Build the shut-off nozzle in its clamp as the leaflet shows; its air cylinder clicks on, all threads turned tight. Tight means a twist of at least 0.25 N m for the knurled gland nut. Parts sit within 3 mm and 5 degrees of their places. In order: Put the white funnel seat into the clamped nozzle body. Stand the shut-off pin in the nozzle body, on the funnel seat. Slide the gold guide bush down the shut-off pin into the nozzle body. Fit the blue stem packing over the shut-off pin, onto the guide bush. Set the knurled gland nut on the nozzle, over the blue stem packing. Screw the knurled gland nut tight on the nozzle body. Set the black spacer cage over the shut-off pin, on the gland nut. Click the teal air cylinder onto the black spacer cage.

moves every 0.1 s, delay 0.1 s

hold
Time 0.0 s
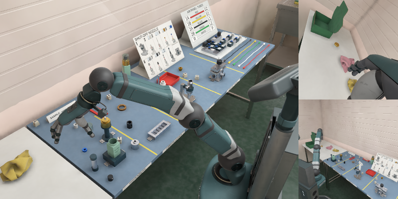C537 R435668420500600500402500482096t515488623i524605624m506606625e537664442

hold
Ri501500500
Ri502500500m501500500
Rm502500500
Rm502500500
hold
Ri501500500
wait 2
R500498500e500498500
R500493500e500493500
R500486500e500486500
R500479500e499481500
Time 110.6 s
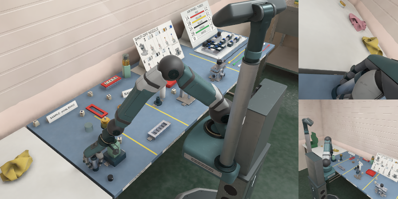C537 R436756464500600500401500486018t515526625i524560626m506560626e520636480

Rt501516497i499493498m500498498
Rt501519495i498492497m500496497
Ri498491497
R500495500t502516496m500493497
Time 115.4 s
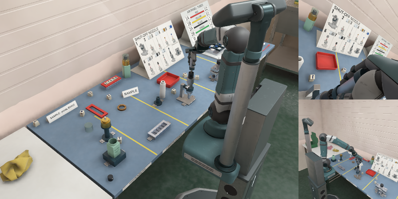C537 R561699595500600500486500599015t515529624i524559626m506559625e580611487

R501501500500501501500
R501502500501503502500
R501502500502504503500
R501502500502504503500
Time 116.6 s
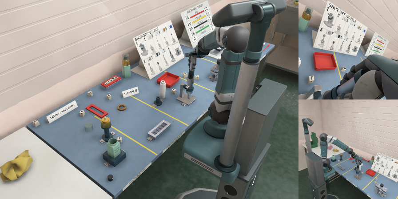C537 R562704595495600504492496600015t514529624i524559626m506559625e580611488

R500505500
R500510500
R500514499
R501518499
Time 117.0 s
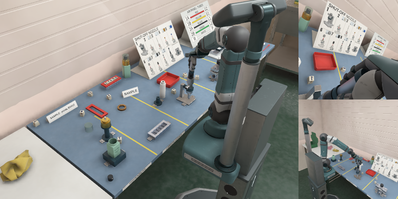C537 R562705596495600505492495600015t514529624i524558626m506559624e580611489

R501520499i498488496
R501521499
R501521499
R500520499
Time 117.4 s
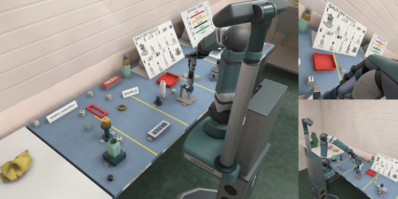C537 R562705596495600506492494600014t514528624i524558626m506558623e580611489

R500511499
R501501498
R501500499
R500500499
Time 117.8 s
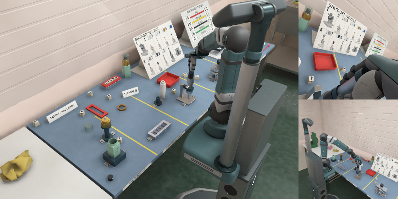C537 R562705596495600504492495600015t515529624i524558626m506559624e580611488

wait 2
Rt502516496i498491497m500494498
Rt501505499i499497499m500498499
Rt500499500i500501500m500501500
Rt500497500i500503500m500503500
Rt500495500i500505500m500505500
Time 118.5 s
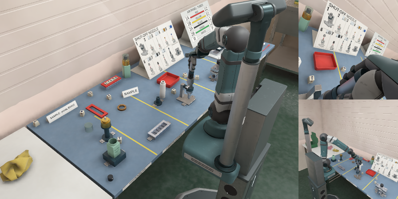C537 R562705595495600504492496600016t515528625i525559626m506560624e580611488

R500501500t500484499i500520498m500518500
Rt501486500i499522499m500524500
Rt501491500i499515499m500518500
Ri499505500m500506500
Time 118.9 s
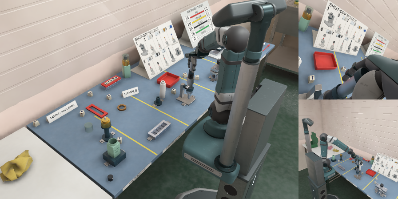C537 R562705595495600504492496600038t514518624i525571626m506571625e580611489

Rm500498501
R500498500i500499500
R500490500
R500480500499499499500
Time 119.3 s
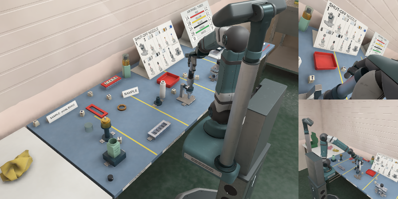C537 R562705595495600504492496600053t515513625i524581625m506581625e580611488

R500465500498498498500
R500453500498497498500
R500447499498497497500
R500449498498497497500
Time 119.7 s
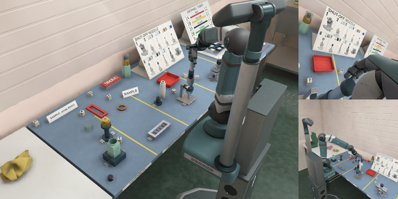C537 R562694595497600502490498600053t515513625i524580625m506581626e581611483

R500460494499498498500
R501474491
R501488493
R500496497
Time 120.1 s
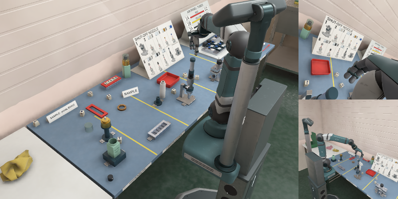C537 R562675593500600500487500599052t515513625i524580625m506581626e581612478

hold
hold
hold
hold
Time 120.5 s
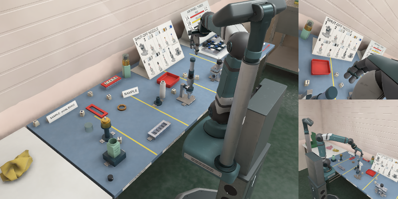C537 R562674592500600500487500599052t515513625i524580625m506581626e582612477

hold
hold
hold
hold
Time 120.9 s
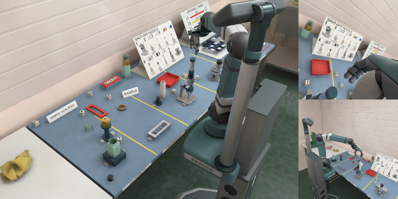C537 R562674592500600500487500599052t515513625i524580625m506581626e582612477

hold
hold
hold
hold
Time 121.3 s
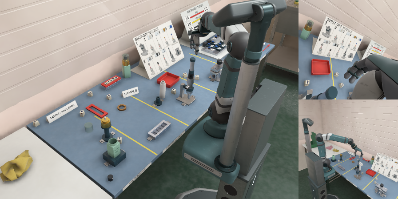C537 R562674592500600500487500599052t515513625i524580625m506581626e582612477

done
